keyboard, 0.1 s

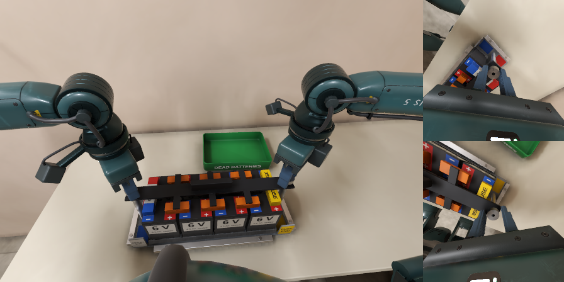R 171 341 261, 0 100 -1, 71 1 70, 33. L -171 342 230, -1 100 0, -60 0 80, 25. Base. Head -10 42. Camera 487, 0 67 74, 100 0 0

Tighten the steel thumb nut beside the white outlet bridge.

R> r1 x33 L> d1 z15
